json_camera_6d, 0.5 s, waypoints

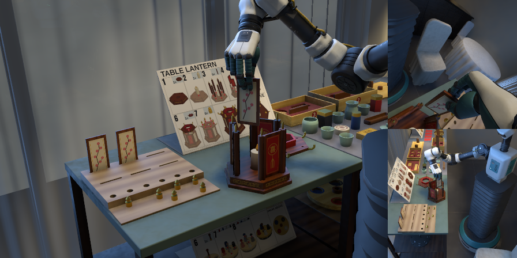R 141 -116 1153, 5 95 31, -44 30 -84, 1, tips 15 37 125, 24 54 126, 6 53 126, -9 41 61, -21 40 55. Base. Camera 611, -5 -93 -36
{"arm": {"position": [0.141, -0.116, 1.153], "rotation": [0.894, 0.099, -0.436, -0.445, 0.297, -0.845], "gripper": 0.001, "thumb": [0.015, 0.037, 0.125], "index": [0.024, 0.054, 0.126], "middle": [0.006, 0.053, 0.126], "ring": [-0.009, 0.041, 0.061], "little": [-0.021, 0.040, 0.055]}, "base": [0.000, 0.000, 0.000]}

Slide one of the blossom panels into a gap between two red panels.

{"arm": {"position": [0.144, -0.095, 1.159], "rotation": [0.894, 0.099, -0.436, -0.445, 0.297, -0.845], "gripper": 0.000, "thumb": [0.016, 0.043, 0.124], "index": [0.023, 0.051, 0.124], "middle": [0.006, 0.050, 0.124], "ring": [-0.010, 0.041, 0.062], "little": [-0.021, 0.040, 0.055]}, "base": [0.000, 0.000, 0.000]}
